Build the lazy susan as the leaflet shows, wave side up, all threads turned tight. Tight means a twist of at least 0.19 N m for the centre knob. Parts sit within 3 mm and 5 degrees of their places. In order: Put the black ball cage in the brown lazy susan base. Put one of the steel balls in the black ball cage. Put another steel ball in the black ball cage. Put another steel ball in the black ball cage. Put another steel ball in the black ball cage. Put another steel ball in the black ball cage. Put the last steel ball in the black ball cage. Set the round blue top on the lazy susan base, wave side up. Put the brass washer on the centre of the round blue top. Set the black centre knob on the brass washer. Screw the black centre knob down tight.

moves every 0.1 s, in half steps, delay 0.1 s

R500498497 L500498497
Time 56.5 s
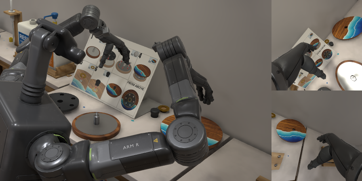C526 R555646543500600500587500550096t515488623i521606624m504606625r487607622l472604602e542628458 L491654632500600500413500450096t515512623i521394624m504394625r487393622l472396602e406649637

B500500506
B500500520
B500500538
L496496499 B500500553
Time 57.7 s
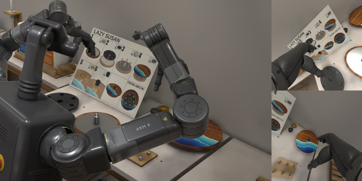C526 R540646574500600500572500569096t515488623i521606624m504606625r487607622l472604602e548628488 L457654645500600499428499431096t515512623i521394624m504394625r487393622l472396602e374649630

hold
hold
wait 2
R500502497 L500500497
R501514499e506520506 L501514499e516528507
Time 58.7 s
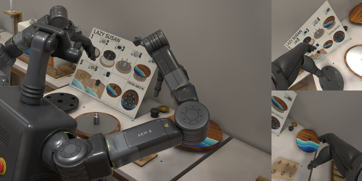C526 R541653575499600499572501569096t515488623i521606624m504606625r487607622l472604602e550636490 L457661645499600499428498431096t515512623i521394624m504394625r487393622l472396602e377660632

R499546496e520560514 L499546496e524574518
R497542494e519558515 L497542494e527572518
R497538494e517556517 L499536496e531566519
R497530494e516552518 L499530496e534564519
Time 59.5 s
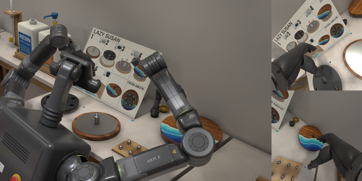C526 R541669575500600499572501569096t515488623i521606624m504606625r487607622l472604602e557658496 L457678645500600499428499431096t515512623i521394624m504394625r487393622l472396602e388687640

R499502496500500500500
hold
hold
R501500499 Lt500501500i500498500
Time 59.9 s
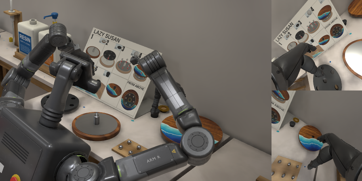C526 R540668574500600500572500569096t515488623i521606624m504606625r487607622l472604602e557657496 L456677645500600499428499431096t515512623i521394624m504394625r487393622l472396602e388686639

Lt500507497i500492496m500495498r500498499
Lt498514492i500486492m500487492r500491495l499495497
Lt500520488i500480487m500484489r500488492l499491494
Lt501518487i500481485m500484488r500480485l498484486
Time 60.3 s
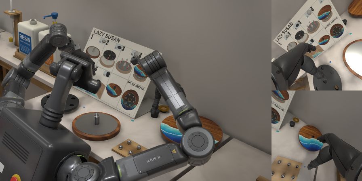C526 R540668574500600500572500569096t515488623i521606624m504606625r487607622l472604602e557657496 L457677645500600499428499431096t515518621i521390622m504389623r487391620l472395602e388686640

Lt500511490i500488489l498484484
Lt500505494i500494493m500491493r500490492
Lt500502497i500497497m500495496r500495496l499493492
hold
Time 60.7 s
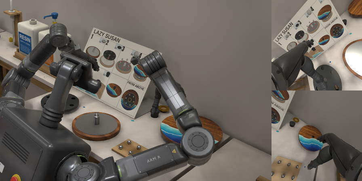C526 R540668574500600500572500569096t515488623i521606624m504606625r487607622l472604602e557657496 L457677645500600499428499431096t515536607i521371608m504373611r487371606l470379589e388686640

L490506499503502500500t500496504i500505504m500505504r500504504l501501502
L475522500503508500500e442504485
L452542501500514500500i500505504e392500467
L432560501500520500500t500498501i500501500m500501500r500502502e352494442
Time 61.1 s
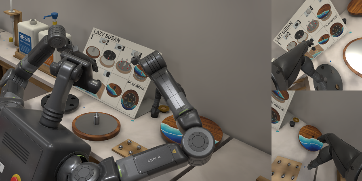C526 R540668574500600500572500569096t515488623i521606624m504606625r487607622l472604602e557657496 L455679645500600500426500432096t515534609i521374610m504374612r487373608l471379588e383687638

L425574502500522500500t500491505i500504502m500503501
L429580501501522499500t500498501i500499499m500499500
L448574499501516499500t500495503i500503502m500502501e378420395
L469562498t500490506i500506504m500504502
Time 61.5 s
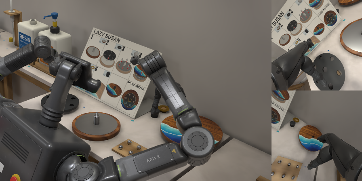C526 R540668574500600499572500569096t515488623i521606624m504606625r487607622l472604602e557657496 L440694646499600500417500444096t515527613i521377612m504376613r487375610l471380589e351680621

L489542500499502499500t501485508i500509505m500506502
L497520500t500505498i500496499m500499500
Lt500511494i500494497m500496499
hold
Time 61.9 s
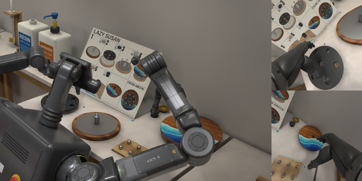C526 R540668574500600499572500569096t515488623i521606624m504606625r487607622l472604602e557657496 L437704646500600500415500447096t516518619i521383615m504380615r487375610l471380589e342672612

hold
L500498497
L500498497
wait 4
L500494497
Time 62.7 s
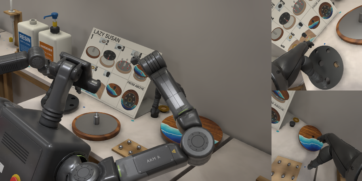C526 R540668574500600500572500569096t515488623i521606624m504606625r487607622l472604602e557657496 L436704646500600500415500447096t515531612i521376612m504376614r487375610l471380589e342672611

hold
hold
L500498497
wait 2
L503512497
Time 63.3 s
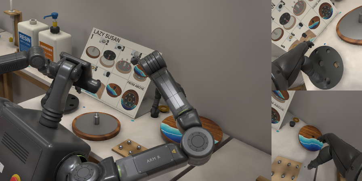C526 R540668574500600500572500569096t515488623i521606624m504606625r487607622l472604602e557657496 L436703645500600500415500447096t515531612i521376612m504376614r487375610l471380589e342672612

L504524499
L503528500
L500524500
L500520497
